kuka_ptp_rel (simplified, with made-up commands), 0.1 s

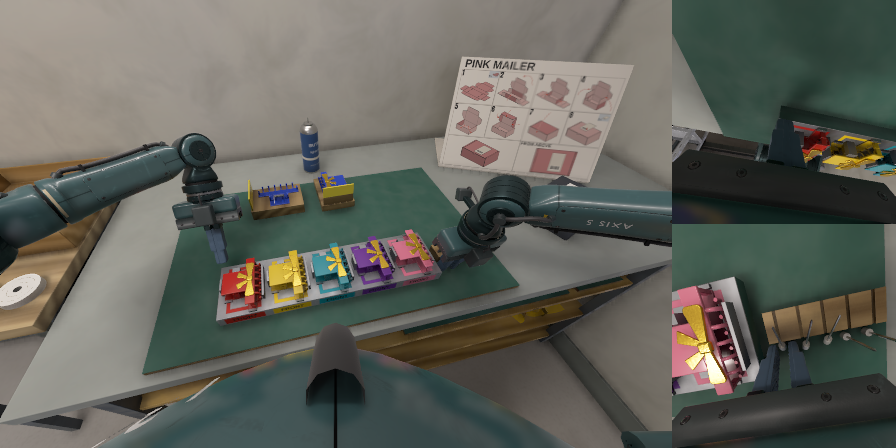R joints 92 58 -110 116 -105 66 47, 429 -243 857, 16 4 -99, 24 -97 0, 14. L joints 74 44 -81 82 104 -105 -127, 423 236 891, -50 -13 -86, 23 -97 1, 0. Torso joints 380. Base. Head 0 46. Camera 110 0 1310, 70 0 -72, 0 -100 0

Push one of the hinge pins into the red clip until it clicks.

R: GRIP(0.0)
